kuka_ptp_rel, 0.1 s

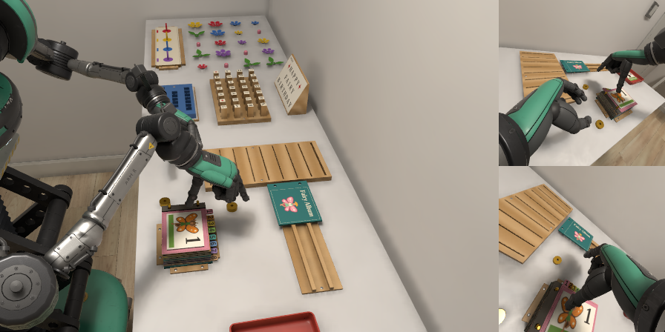R joints 55 39 -52 114 33 -86 52, 526 -108 80, -1 0 -100, 100 6 -1, 72, tips 15 -13 123, 15 105 124, 6 43 74, -10 40 66, -21 39 60. L joints 16 50 -27 124 66 -39 48, 438 48 80, -12 -81 -57, -99 14 1, 33, tips 15 -23 124, 24 -71 126, 7 -71 125, -10 -40 66, -22 -39 60. Torso joints 222. Base. Camera 502 -804 719, 10 78 -62, 99 -11 2

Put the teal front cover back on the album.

R: PTP_REL {A1 1.76, A2 -3.16, A3 -0.47, A4 -5.29, A5 -0.41, A6 1.24, A7 -1.58}
R: GRIP(71.8)
L: GRIP(33.6)
